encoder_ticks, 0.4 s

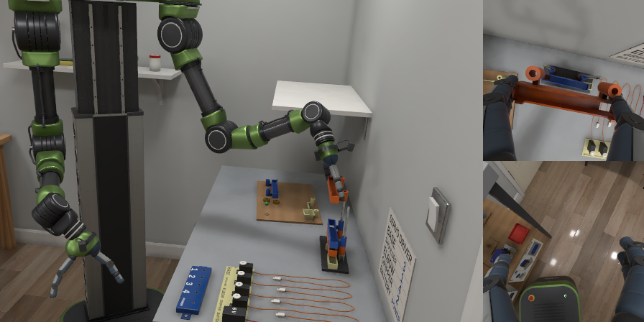R joints 4 -12 95 47 -65 61, 488 -169 810, 50 0 -87, 0 -100 0, 126, tips 0 -88 137, 12 87 139, -12 87 139. L joints 42 22 96 30 -84 112, 548 590 1036, 15 30 -94, 91 -43 1, 126, tips 0 79 143, 12 -75 145, -12 -79 143. Torso joints 715. Base. Camera 1577 -265 1556, -84 42 -33, 43 90 5
2090,1914,3128,2583,1305,2747,126,0,-88,137,12,87,139,-12,87,139,2526,2297,3135,2391,1092,3320,126,0,79,143,12,-75,145,-12,-79,143,715,0,0,2048

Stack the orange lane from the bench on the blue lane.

2090,1914,3129,2583,1305,2747,126,0,-88,137,12,87,139,-12,88,138,2531,2324,3063,2402,1115,3303,124,0,57,150,12,-58,150,-12,-61,149,715,0,0,2048
